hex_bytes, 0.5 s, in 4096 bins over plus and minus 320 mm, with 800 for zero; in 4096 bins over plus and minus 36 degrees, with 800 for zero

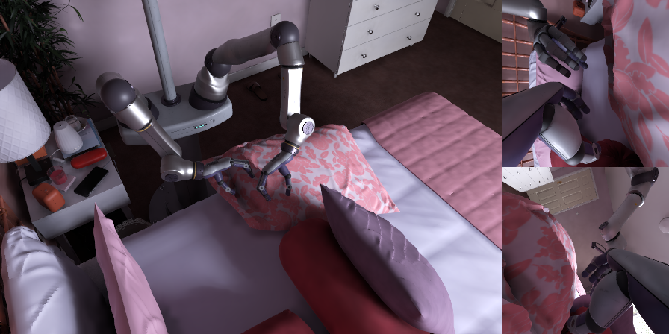R -42 1040 805, 68 69 -24, 69 -50 51, 75, tips 17 6 137, 27 97 138, 5 98 138, -16 97 134. L 86 1034 746, 18 74 -65, 98 -5 21, 56, tips 17 -15 137, 26 -88 137, 5 -88 138, -15 -88 133. Camera 1264, 0 77 64, 100 1 0

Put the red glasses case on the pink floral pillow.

74871A596BC9725A614988008008008008008008008008008008008006D988466676B70E778778800800800800800800800800800800800800
